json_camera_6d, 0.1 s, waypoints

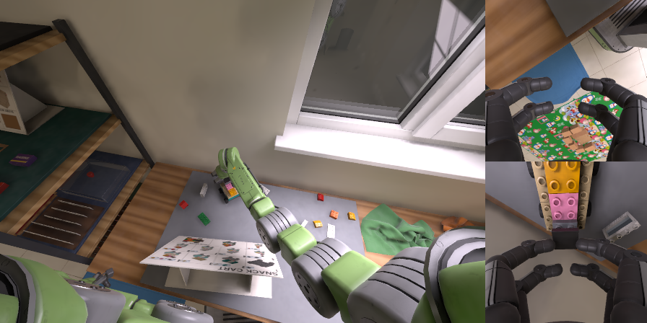R -92 71 922, -17 33 93, -87 39 -30, 25, tips 18 -20 132, 18 20 132, -18 13 129, -18 -13 130. L -462 462 623, 0 61 79, 69 57 -44, 34, tips 19 25 131, 18 -25 131, -18 -24 130, -18 24 130. Base. Camera 886, 0 -62 -79
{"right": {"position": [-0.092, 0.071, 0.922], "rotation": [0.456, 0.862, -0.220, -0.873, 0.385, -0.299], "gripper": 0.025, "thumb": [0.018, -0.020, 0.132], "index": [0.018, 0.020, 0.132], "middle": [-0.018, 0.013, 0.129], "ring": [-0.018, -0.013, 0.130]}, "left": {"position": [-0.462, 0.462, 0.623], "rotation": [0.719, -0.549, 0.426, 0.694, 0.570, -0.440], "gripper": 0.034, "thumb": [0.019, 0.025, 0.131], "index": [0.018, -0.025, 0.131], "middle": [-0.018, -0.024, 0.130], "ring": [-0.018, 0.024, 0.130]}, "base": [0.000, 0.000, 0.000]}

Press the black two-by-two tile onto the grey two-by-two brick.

{"right": {"position": [-0.093, 0.071, 0.922], "rotation": [0.464, 0.859, -0.217, -0.869, 0.392, -0.303], "gripper": 0.010, "thumb": [0.018, -0.017, 0.130], "index": [0.018, 0.015, 0.130], "middle": [-0.018, 0.013, 0.130], "ring": [-0.018, -0.014, 0.130]}, "left": {"position": [-0.462, 0.461, 0.623], "rotation": [0.720, -0.549, 0.426, 0.694, 0.569, -0.440], "gripper": 0.035, "thumb": [0.019, 0.025, 0.131], "index": [0.018, -0.025, 0.131], "middle": [-0.018, -0.024, 0.130], "ring": [-0.018, 0.024, 0.130]}, "base": [0.000, 0.000, 0.000]}
